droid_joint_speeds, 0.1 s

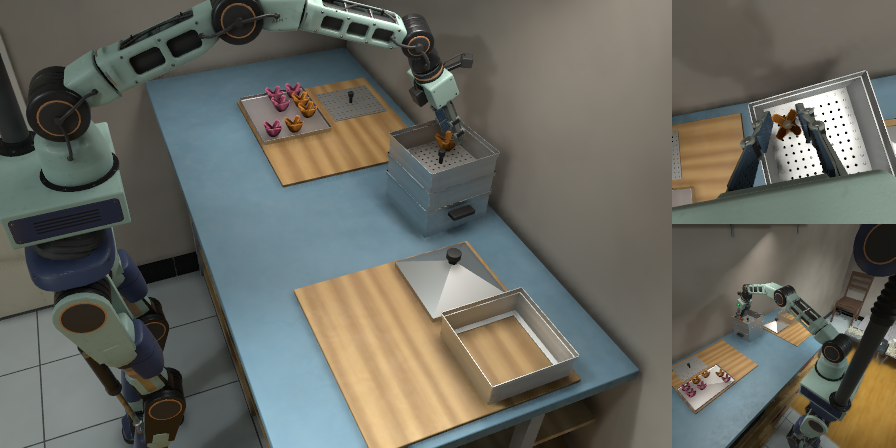R joints 5 63 -7 45 16 47 -19, 828 -74 1027, 44 4 -90, 8 -100 -1, 43. Torso joints 446. Base. Camera 118 -1148 1822, 28 71 -65, 93 -37 0

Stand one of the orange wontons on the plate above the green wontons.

[0.00, 0.00, 0.00, 0.00, 0.00, -0.01, 0.00, 0.58, 0.000, 0.000, 0.000, 0.00]
